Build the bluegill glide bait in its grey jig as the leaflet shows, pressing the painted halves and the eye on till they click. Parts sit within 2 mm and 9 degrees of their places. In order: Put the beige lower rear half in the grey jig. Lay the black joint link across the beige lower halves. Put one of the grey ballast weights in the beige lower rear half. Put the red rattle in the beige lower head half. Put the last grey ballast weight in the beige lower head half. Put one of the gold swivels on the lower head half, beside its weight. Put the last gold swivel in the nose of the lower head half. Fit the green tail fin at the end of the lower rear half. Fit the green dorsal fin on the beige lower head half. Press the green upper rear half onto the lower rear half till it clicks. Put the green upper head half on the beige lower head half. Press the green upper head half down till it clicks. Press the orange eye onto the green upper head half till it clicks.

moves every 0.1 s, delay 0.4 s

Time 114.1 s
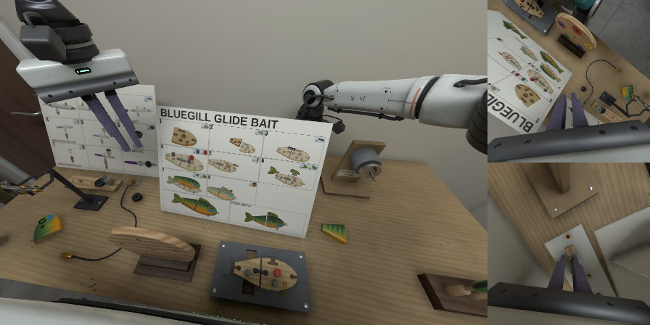C546 R540616358494600506431500428016e579528290 L433565319500600500421500439013e379507268 E507546

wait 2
R500497500
R500493500
R500489500
R500485499
R501478498500497500500
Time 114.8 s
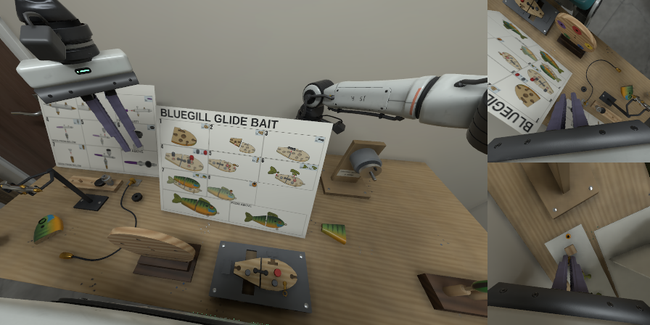C546 R540616358494600506431500428007e579528290 L433565319500600500421500439013e379507268 E507546

R504470497500494500500
R509464492500486499500
R513462488500478498500e513477488
R516466485500474497500
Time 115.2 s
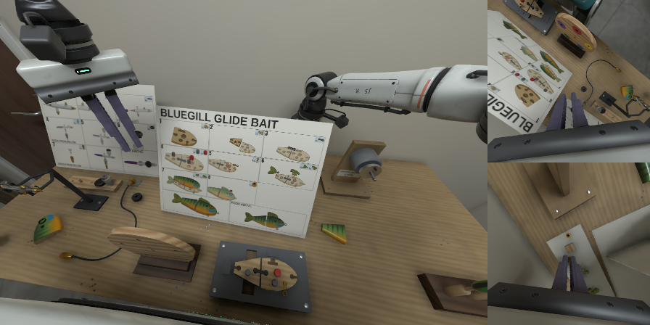C546 R541610357494600506431500428007e579525289 L433565319500600500421500439013e379507268 E507546

R517471483500471497500
R518475481500469497500
R519478481500467497500
R516481478500467497500
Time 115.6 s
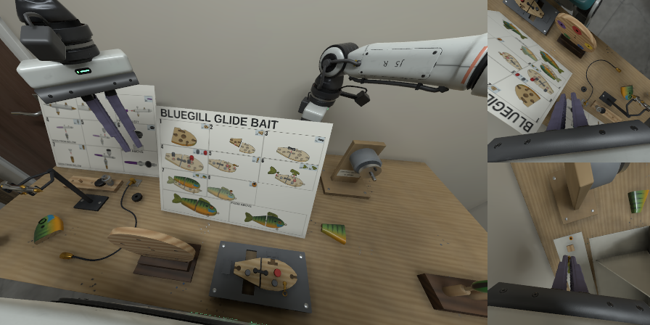C546 R545595354495600506452503413007e584517286 L433565319500600500421500439013e379507268 E507546

R513484476500467497500
R510487473499466497500
R508491470499466497500e518495483
R504494468499467498500e517495482
